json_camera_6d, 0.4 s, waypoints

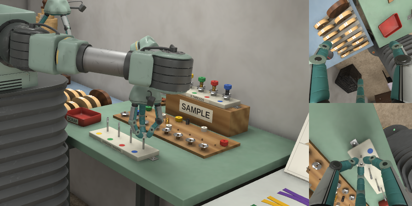R -29 87 1365, -2 97 23, -95 -9 30, 13, tips 0 -13 146, 15 7 146, -12 8 146. L -356 -236 1708, -4 95 30, 67 25 -70, 142, tips 0 82 147, 71 -41 147, -71 -41 147. Base. Camera 559, 4 -95 -30
{"right": {"position": [-0.029, 0.087, 1.365], "rotation": [-0.316, 0.208, -0.926, -0.948, -0.093, 0.303], "gripper": 0.013, "thumb": [0.000, -0.013, 0.146], "index": [0.015, 0.007, 0.146], "middle": [-0.012, 0.008, 0.146]}, "left": {"position": [-0.356, -0.236, 1.708], "rotation": [0.745, -0.168, 0.646, 0.666, 0.250, -0.703], "gripper": 0.142, "thumb": [0.000, 0.082, 0.147], "index": [0.071, -0.041, 0.147], "middle": [-0.071, -0.041, 0.147]}, "base": [0.000, 0.000, 0.000]}

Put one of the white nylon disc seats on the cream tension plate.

{"right": {"position": [-0.029, 0.092, 1.366], "rotation": [-0.316, 0.189, -0.930, -0.949, -0.085, 0.305], "gripper": 0.000, "thumb": [0.002, 0.000, 0.140], "index": [-0.007, -0.004, 0.133], "middle": [0.002, 0.002, 0.139]}, "left": {"position": [-0.356, -0.236, 1.708], "rotation": [0.745, -0.168, 0.646, 0.666, 0.249, -0.703], "gripper": 0.142, "thumb": [0.000, 0.082, 0.147], "index": [0.071, -0.041, 0.147], "middle": [-0.071, -0.041, 0.147]}, "base": [0.000, 0.000, 0.000]}
